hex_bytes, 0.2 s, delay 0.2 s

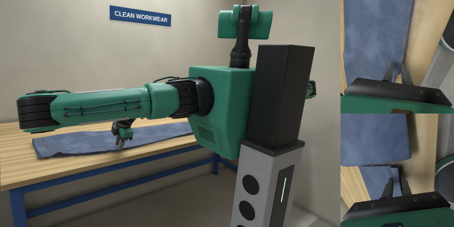R 339 419 1398, -24 91 33, 53 40 -75, 22. L -211 419 999, -23 92 32, 53 40 -75, 22. Base. Camera 1248, 1 25 97, 100 -5 0

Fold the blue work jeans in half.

7F98387F37888047FECD37FA8307E776D80F7F9CC8800800800
